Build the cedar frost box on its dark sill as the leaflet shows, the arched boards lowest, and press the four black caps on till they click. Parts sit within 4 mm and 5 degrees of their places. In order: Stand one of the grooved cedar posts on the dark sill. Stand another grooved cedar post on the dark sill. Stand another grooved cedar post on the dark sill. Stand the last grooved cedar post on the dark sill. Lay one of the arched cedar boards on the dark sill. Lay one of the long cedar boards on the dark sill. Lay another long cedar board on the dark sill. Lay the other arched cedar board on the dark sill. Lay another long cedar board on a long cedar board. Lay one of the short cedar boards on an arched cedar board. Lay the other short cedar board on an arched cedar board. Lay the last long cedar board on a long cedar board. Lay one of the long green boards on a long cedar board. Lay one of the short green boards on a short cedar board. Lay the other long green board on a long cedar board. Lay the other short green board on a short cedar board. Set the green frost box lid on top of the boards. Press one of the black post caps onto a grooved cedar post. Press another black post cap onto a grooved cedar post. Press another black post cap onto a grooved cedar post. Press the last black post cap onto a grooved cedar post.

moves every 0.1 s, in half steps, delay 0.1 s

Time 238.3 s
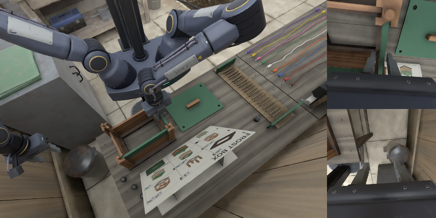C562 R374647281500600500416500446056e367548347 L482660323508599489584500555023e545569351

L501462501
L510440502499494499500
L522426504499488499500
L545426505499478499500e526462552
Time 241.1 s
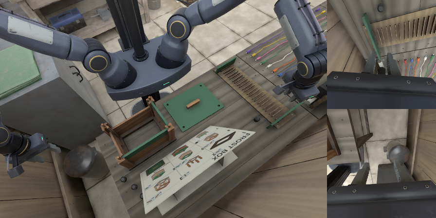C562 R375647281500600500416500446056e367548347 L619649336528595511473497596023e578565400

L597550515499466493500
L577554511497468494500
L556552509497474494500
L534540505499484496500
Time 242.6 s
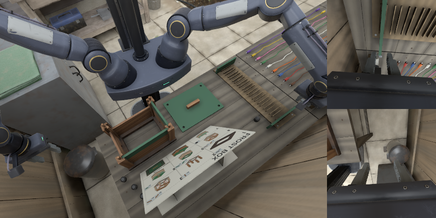C562 R375647281500600500416500446056e367548347 L640665339529594519446500584023e585583391

L499516501
L501536501
L503560500
L503574500e510550491
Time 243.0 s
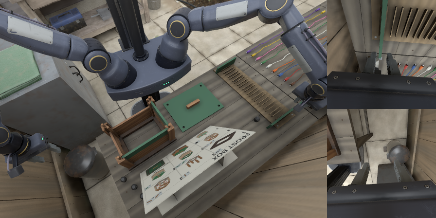C562 R375647281500600500416500446056e367548347 L641670339529594519446500584023e585585390

L500576500
L500568503
L499548501
L499530501
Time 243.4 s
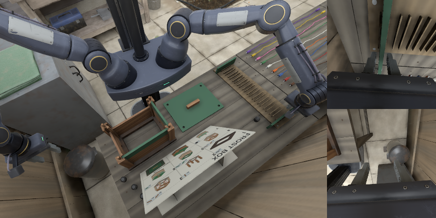C562 R375647281500600500416500446056e367548347 L641685339529594519446499584023e587594388

L500512500
hold
L499498501
L499498501499498501477
hold
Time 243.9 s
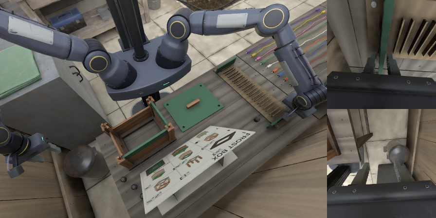C562 R375647281500600500416500446056e367548347 L641688338529594519446500584023e587597387

L500498503500500500500
hold
hold
L499500501
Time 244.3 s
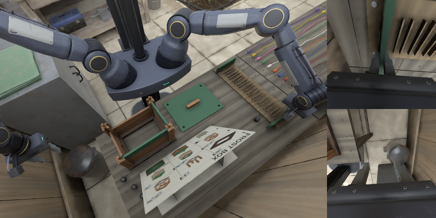C562 R375647281500600500416500446056e367548347 L641688338528594519446500584008e587597387

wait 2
L499484501
L499464501
L491436502
L479418500
L455412500e487432525
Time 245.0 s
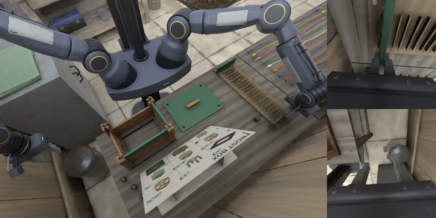C562 R375647281500600500416500446056e367548347 L640682339529594519446500584008e587592388

L433418501
L418432501
L407438498
L398444497
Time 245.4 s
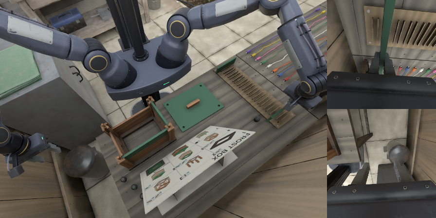C562 R375647281500600500416500446056e367548347 L628665339529594518446500584008e583577393

L395448500
L393452497e470450511
L393456497e473458508
L391462496
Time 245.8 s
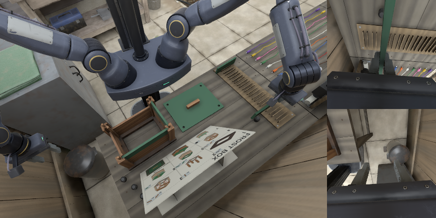C562 R375647281500600500416500446056e367548347 L607654338529594518446500584008e576564396

L390464494
L388466496
L388468496
L388470496e475478487
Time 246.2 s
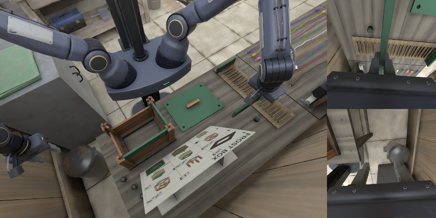C562 R375647281500600500416500446056e367548347 L585647337529594519446500584008e570556396

L391472496e478484485
L387474494e477486478
L388476496e476488470
L388478496e476492465
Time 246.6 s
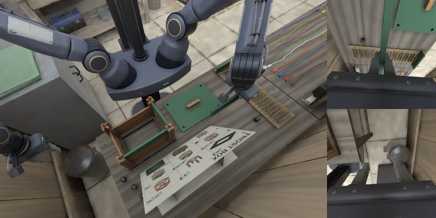C562 R375647281500600500416500446056e367548347 L561641336529594518446500584008e564552393

L388480496e477494459
L389480493e474498453
L390482494e471500450
L387484494e467502446
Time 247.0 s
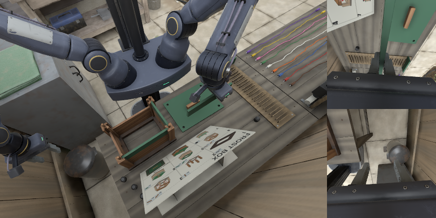C562 R374647281500600500416500446056e367548347 L538637335529594519446500584008e559550385

L388484496e463504441
L388486496e456506440
L388488496e449508438
L386488495e444510438
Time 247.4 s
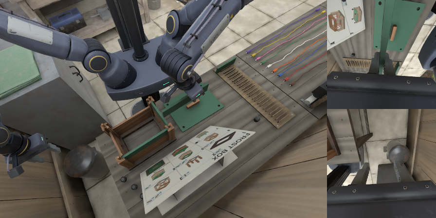C562 R374647281500600500416500446056e367548347 L514634334529594519446500584008e551551373

L388490496e439510439
L388492496e432512440
L388494496e427514442
L390496497e422516449
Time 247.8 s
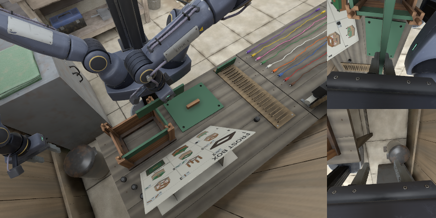C562 R374647281500600500416500446056e367548347 L490632333529594519446500584008e537553360

L388498496e417518453
L390504497e413522457
L398510497e417524464
L421522502e431526471
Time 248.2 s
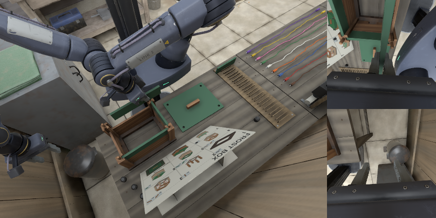C562 R374647281500600500416500446056e367548347 L467632332529594519446500584008e520556351

L443530503
L470528503
L487520504
L497510503
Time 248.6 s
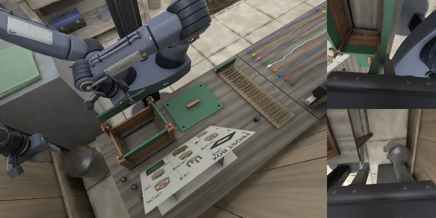C562 R374647281500600500416500446056e367548347 L454637332529594519446500584008e508561346

hold
L503500503
hold
hold
L506498503
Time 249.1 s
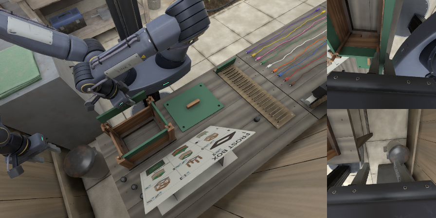C562 R374647281500600500416500446056e367548347 L453639332528594519446500584008e508562346

L508498506
L507502505
L503508503
L501510501
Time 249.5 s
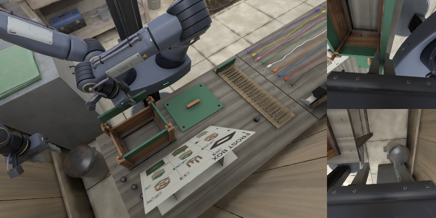C562 R374647281500600500416500446056e367548347 L454639332528594519446500584008e509561346

L501510504
L501510504
L503512503
L501510501
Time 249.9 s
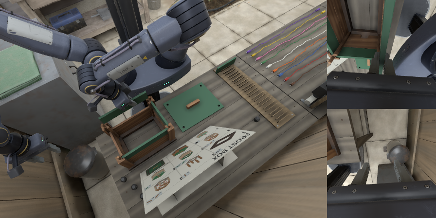C562 R374647281500600500416500446056e367548347 L454641332528594519446500584008e509562345

L500510503
L500510503
L500510503
L503510503
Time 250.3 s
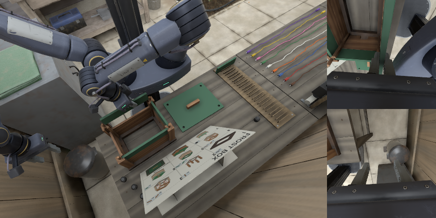C562 R374647281500600500416500446056e367548347 L454644332528594519446500584008e508563344

L503510503
L503510503
L500510503
L500510503
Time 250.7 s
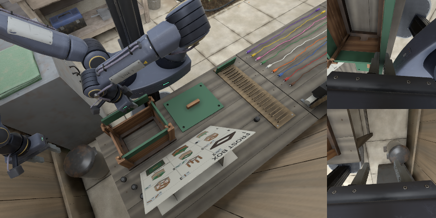C562 R374647281500600500416500446056e367548347 L455646332529594519446500584008e508564344

L500510503
L501510501
L501510501
hold
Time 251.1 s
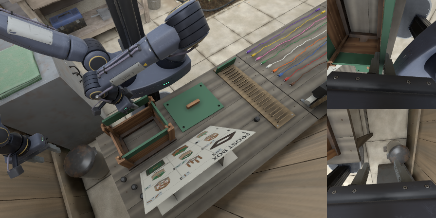C562 R374647281500600500416500446056e367548347 L455648332528594519446500584008e508565343

hold
hold
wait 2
L504500504
hold
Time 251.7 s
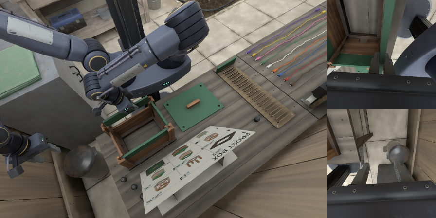C562 R374647281500600500416500446056e367548347 L455649332528594519446500584008e508565343

hold
L500498503
hold
L500500503
L503508503
L503516503
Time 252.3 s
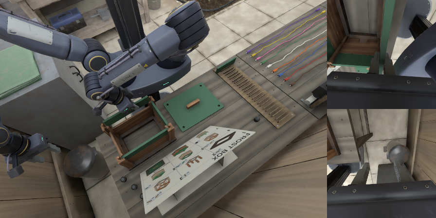C562 R374647281500600500416500446056e367548347 L455650332528594519446500584008e508565343

L500530503e498520489
L500538503e495524486
L501538504e496522487
L503528503
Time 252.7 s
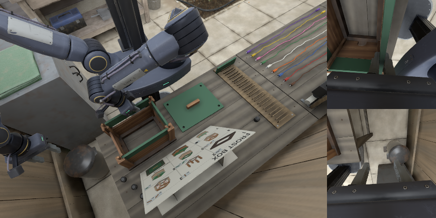C562 R374648281500600500416500446056e367548347 L455655333529594519446500584008e507569341

L503518503
L501510501
hold
hold
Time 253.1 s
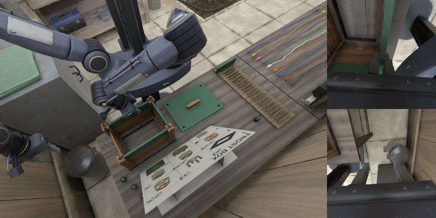C562 R374647281500600500416500446056e367548347 L455660333528594519446500584008e507571340

hold
L500498503500500500515
hold
hold
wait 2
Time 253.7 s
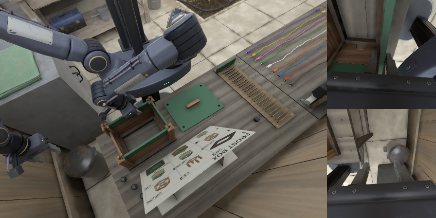C562 R374648281500600500416500446056e367548347 L455660333528594519446500584023e507571340

L501500501
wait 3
L503482503
L503464503
L504444504499496499500
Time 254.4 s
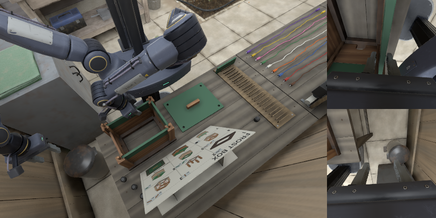C562 R374648281500600500416500446056e367548347 L455659332528594519446500584023e507570340

L507432505499488499500
L512436508497478500500
L519446510497470500500e529472520
L528458513497466497500e533476519
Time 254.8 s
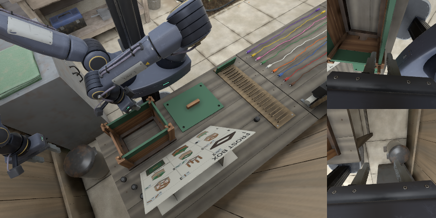C562 R374647281500600500416500446056e367548347 L456647333527594520439501579023e510563345

L533464516497462497500
L537470520497460497500
L540470523497460497500
L545472526497460497500
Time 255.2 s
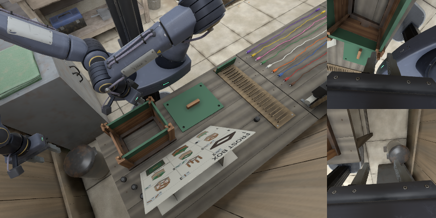C562 R374648281500600500416500446056e367548347 L462639336522594524420503560023e517557350

L550472528496462498500
L555474531496462498500
L555476534497462497500
L558478537497460497500e551472559
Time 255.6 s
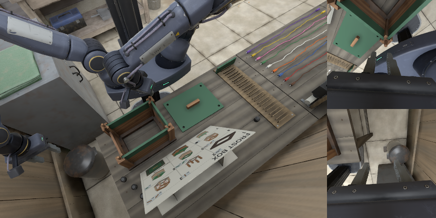C562 R374647281500600500416500446056e367548347 L473633341516595527407506535023e528550359

L562480539497460497500
L567482542497460497500
L569484543497460497500
L570486545496462498500
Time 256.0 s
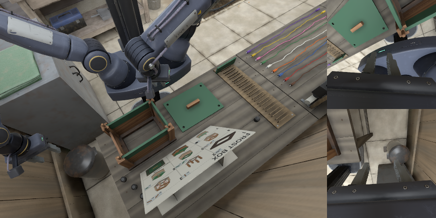C562 R374647281500600500416500446056e367548347 L485629348510595529401508507023e538543374

L570488545497462497500
L573490548497460497500
L574492549497460497500
L574494549496462498500
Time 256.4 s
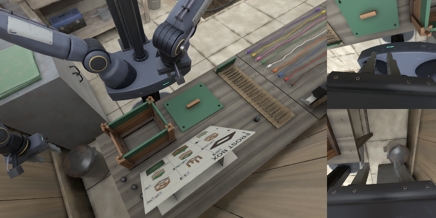C562 R374648281500600500416500446056e367548347 L500627357503596529403510478023e543537395

L577496549497462497500
L575500551497462497500
L577502552497460497500
L575504554497462497500
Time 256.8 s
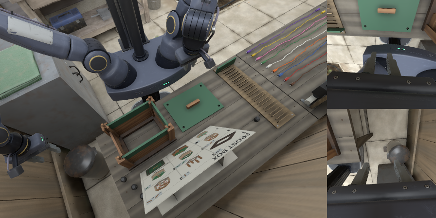C562 R374647281500600500416500446056e367548347 L516626366497596526413510452023e540533417

L575506554497462497500
L572508553497460497500
L572510553497460497500
L571514552497462497500
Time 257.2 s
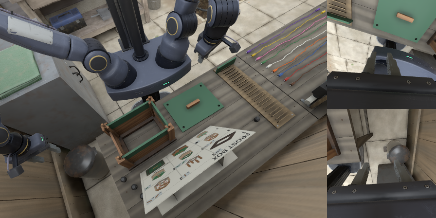C562 R374647281500600500416500446056e367548347 L531628377491597522430510429023e530532431

L571518552497462497500
L568520552497462497500
L565522552497460497500
L562526551496460496500
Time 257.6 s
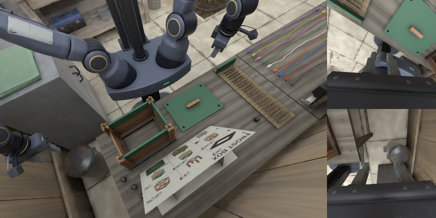C562 R374647281500600500416500446056e367548347 L546631387487598517452509412023e523531435

L560528548496462496500
L556530547497462497500
L551532545497462497500
L547536544497462497500
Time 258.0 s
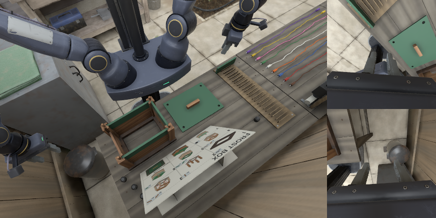C562 R374647281500600500416500446056e367548347 L558637397484598510480507402023e523530433

L544540543497460497500
L539542540497460497500
L535546541497460497500
L529548538497462497500
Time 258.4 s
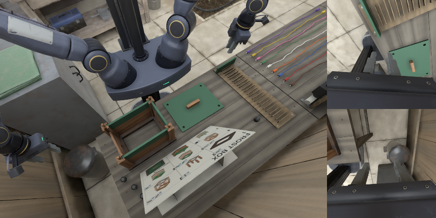C562 R375647281500600500416500446056e367548347 L568645406484599503509505400023e529531428

L525552537497462497500
L518554532497462497500
L512558532497462497500
L508558527497466497500
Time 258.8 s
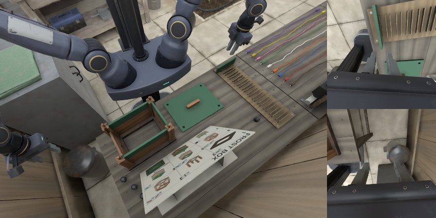C562 R375647281500600500416500446056e367548347 L573656413485599497536502407023e539533424

L503554521497474497500
L501542513499484499500
L500528506500492500500
L500514503
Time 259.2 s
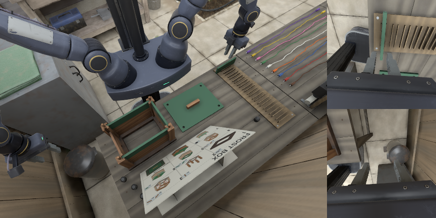C562 R375647281500600500416500446056e367548347 L574667417488599493553500415023e550538421

hold
hold
hold
hold
hold
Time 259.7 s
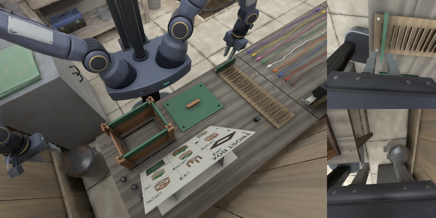C562 R375647281500600500416500446056e367548347 L574669417488599493554501416023e552539421

L499500499
hold
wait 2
L501512501499500499500e511508506
L503528500e528518504
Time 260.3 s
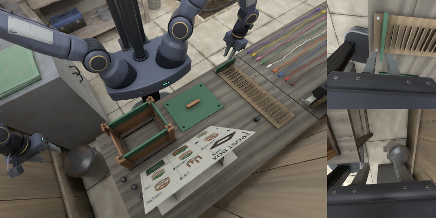C562 R375647281500600500416500446056e367548347 L574669417488599493554501416023e552539421

L503550500e550532501
L506564500
L501566501501500499500
L501558501
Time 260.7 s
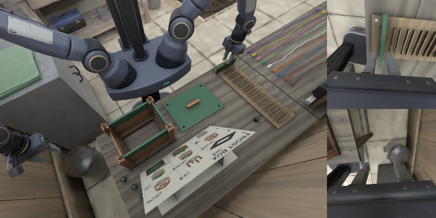C562 R375647281500600500416500446056e367548347 L575679417488599492554500416023e561545421

L500542500
L501524501499500499500
L499510501
hold
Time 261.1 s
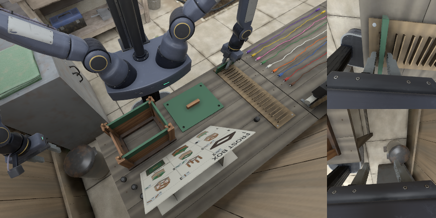C562 R375647281500600500416500446056e367548347 L575688417489599493554500416023e569553421

hold
L500498500500500500477
hold
hold
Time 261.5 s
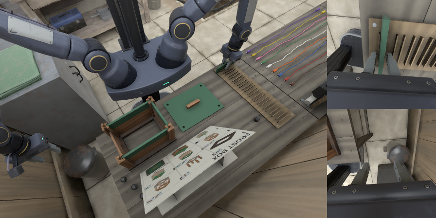C562 R375647281500600500416500446056e367548347 L575688417489599492554500416023e569553422

L500500503
hold
hold
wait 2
L499484501
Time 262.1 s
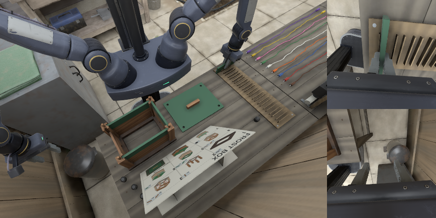C562 R375647281500600500416500446056e367548347 L575688417489599492554500416008e569553422

L499464499
L498436491500504500500
L493420480500508500500
L484416458500516500500
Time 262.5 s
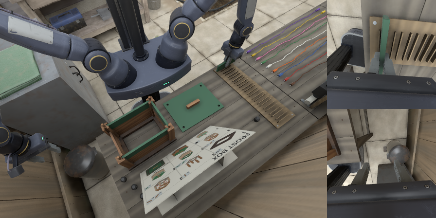C562 R375647281500600500416500446056e367548347 L575682416489599492553500416008e563547420

L474426438500524500500
L462432422500530500500
L452440417499530501500
L443448416500528503500
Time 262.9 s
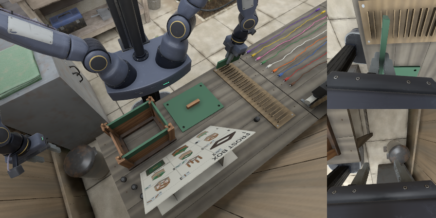C562 R375647281500600500416500446056e367548347 L570665404488599495540500408008e546536419

L438452416499528501500
L434458417500528500500
L429460421500526500500
L425464422499524501500
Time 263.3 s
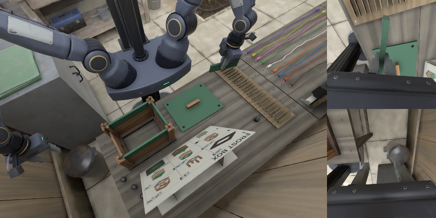C562 R375647281500600500416500446056e367548347 L557655386487599497520500402008e537533423

L422466422499524501500
L419468425500524503500
L418468423500524503500
L416472425499522501500
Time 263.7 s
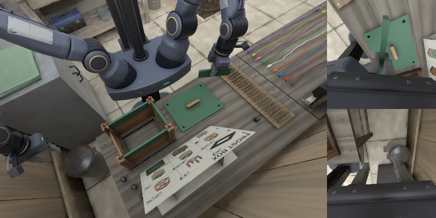C562 R374647281500600500416500446056e367548347 L541648370488599500502500400008e537532422

L415474426499522501500
L412476429498522504500
L410476427500522503500
L412478429499522501500e512510424
